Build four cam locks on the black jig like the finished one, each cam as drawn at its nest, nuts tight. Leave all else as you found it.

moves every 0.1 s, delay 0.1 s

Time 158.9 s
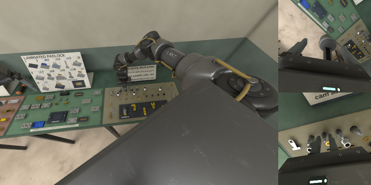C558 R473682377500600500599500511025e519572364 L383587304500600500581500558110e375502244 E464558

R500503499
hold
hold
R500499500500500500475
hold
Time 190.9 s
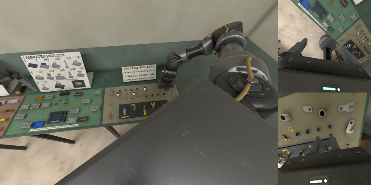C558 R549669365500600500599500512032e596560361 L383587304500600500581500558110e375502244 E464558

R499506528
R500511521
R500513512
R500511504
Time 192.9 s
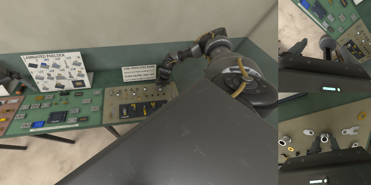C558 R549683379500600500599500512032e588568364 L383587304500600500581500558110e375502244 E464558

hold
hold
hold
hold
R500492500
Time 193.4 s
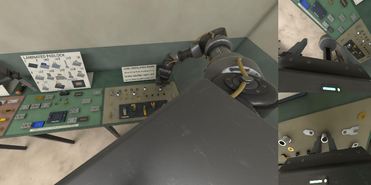C558 R549683379500600500599500512021e588568364 L383587304500600500581500558110e375502244 E464558

R500484500
R500474500
R500468498
R500470491e511482498
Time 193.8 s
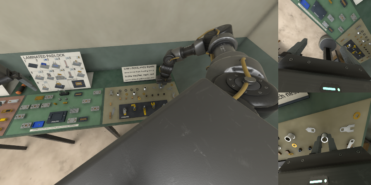C558 R549674379500600500599500512021e591564363 L383587304500600500581500558110e375502244 E464558

R500477482
R500487470
R501496461
R501500450
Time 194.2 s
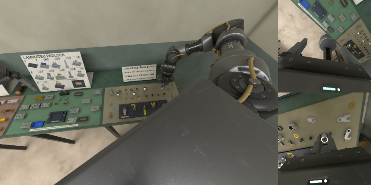C558 R549666369500600500599500512021e596558362 L383586304500600500581500558110e375502244 E464558

R501500445
R501500447
R501500454
R500500465e496506501
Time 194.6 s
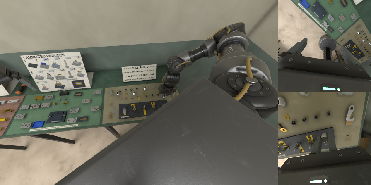C558 R549666348500600500599500511021e599561360 L383586304500600500581500558110e375502244 E464558

R500501475e495503503
R500503484
R500504491
R500503496
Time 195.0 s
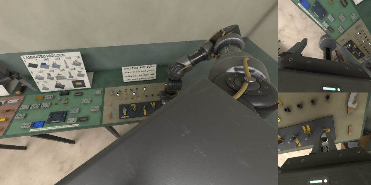C558 R550667338500600500599500512021e597564360 L383587304500600500581500558110e375502244 E464558

hold
hold
hold
R500503500
R500507500
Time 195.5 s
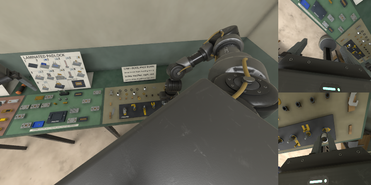C558 R550668337500600500599500512021e597564361 L383587304500600500581500558110e375502244 E464558

R500511500
R500512500
R500510500
R500506500
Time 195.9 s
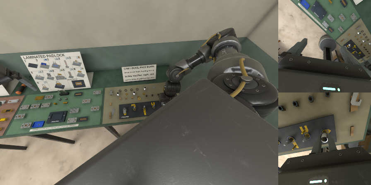C558 R550672337500600500599500512021e596567360 L383587304500600500581500558110e375502244 E464558

R500504500
R500503500
hold
hold
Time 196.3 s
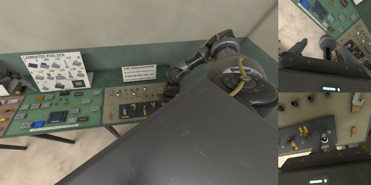C558 R550674337500600500599500511021e596568360 L383587304500600500581500558110e375502244 E464558

hold
R500503499
R500507499
R500511500
R500513500
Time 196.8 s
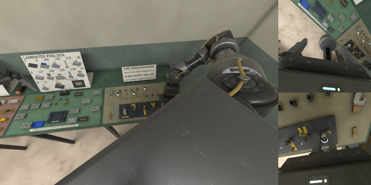C558 R550677337500600500599500512021e595570360 L383587304500600500581500558110e375502244 E464558

R500511500
R500506500
R500502500
hold
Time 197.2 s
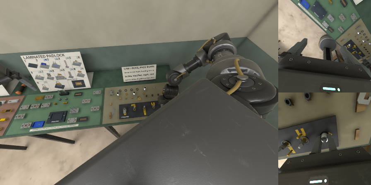C558 R550680337500600500599500512021e594572360 L383587304500600500581500558110e375502244 E464558

hold
hold
R500501500500500500510
R500501500500500500508
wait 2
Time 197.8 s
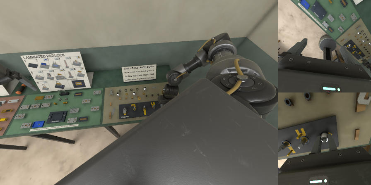C558 R549680337500600500599500512030e594572360 L383587304500600500581500558110e375502244 E464558

hold
hold
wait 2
R500493500
R500486500500500500503
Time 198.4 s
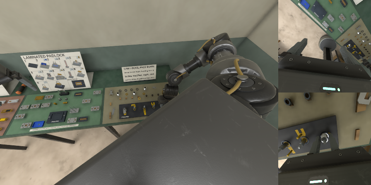C558 R550679337500600500599500512029e594571360 L383587304500600500581500558110e375502244 E464558

R499478501
R497474504
R490479512e494486506
R483489520e485490510
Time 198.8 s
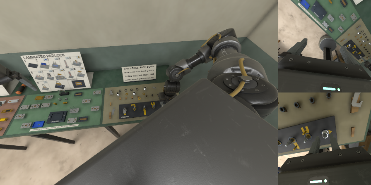C558 R548671339500600500599500512032e596567360 L383587304500600500581500558110e375502244 E464558

R475496530
R470499537
R465499542
R464500543
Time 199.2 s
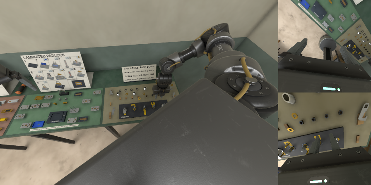C558 R538669352500600500599500512032e588564365 L383586304500600500581500558110e375502244 E464558

R464500543e465495512
R466500540
R471499536
R477501529
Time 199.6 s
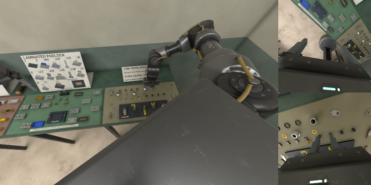C558 R522669372500600499599500512032e570563370 L383587304500600500581500558110e375502244 E464558

R482506522
R487511516
R492512509
R497511503
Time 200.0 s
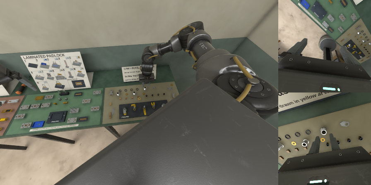C558 R515673379500600499599500512032e563566371 L383587304500600500581500558110e375502244 E464558

R500506501
hold
hold
hold
R500507500
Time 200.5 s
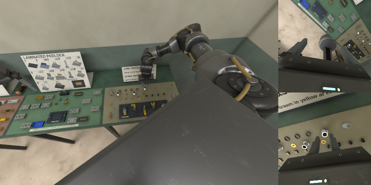C558 R515674379500600500599500512032e562567371 L383587304500600500581500558110e375502244 E464558

R501514501
R501516501
R500515501
R500511500
